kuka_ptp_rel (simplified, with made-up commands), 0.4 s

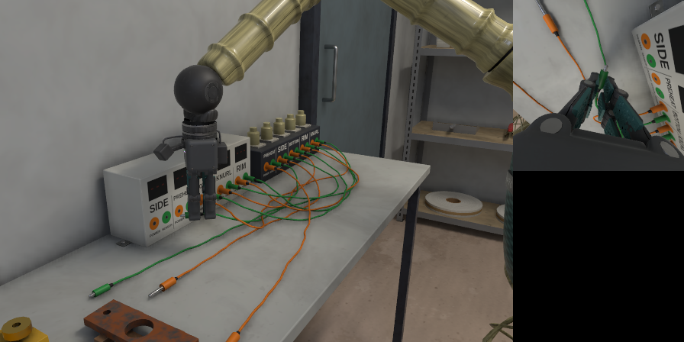R joints 126 8 45 95 -51 -55 31, 747 71 92, 2 0 -100, 49 -87 1, 11. Torso joints 541. Camera 423 799 433, 26 -91 -32, -96 -28 -1

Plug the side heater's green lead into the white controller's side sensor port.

PTP_REL {A1 3.05, A2 -3.29, A3 -5.28, A4 -0.15, A5 6.30, A6 3.59, A7 24.70}
GRIP(0.5)
